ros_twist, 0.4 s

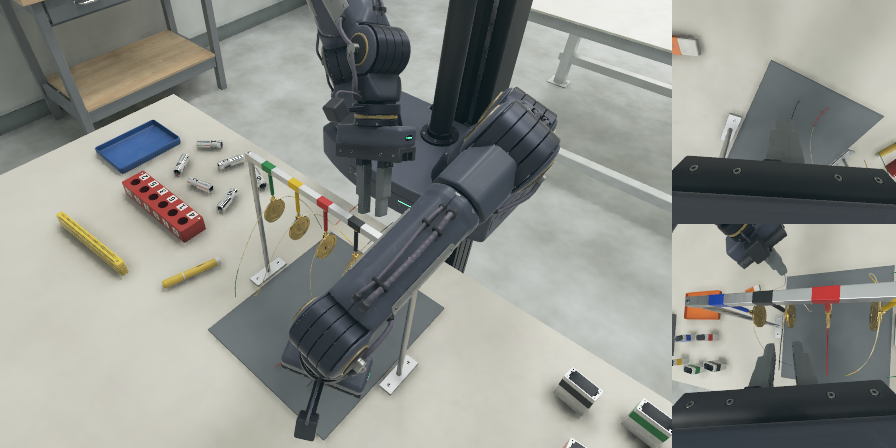R 412 150 1135, 40 34 -85, 14 -94 -31, 20. L 604 229 971, -16 -21 -96, 39 -91 13, 0. Base. Camera 845 476 1654, -51 -47 -72, -68 73 0

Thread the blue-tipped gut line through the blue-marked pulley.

right_twist: {linear: {x: 0.003, y: -0.088, z: 0.005}, angular: {x: -0.03, y: 0.06, z: 0.07}}
right_gripper: {position: 0.020}
left_twist: {linear: {x: 0.006, y: -0.001, z: -0.013}, angular: {x: 0.01, y: -0.01, z: -0.01}}
left_gripper: {position: 0.042}
cmd_vel: {linear: {x: 0.000, y: 0.000}, angular: {z: 0.000}}
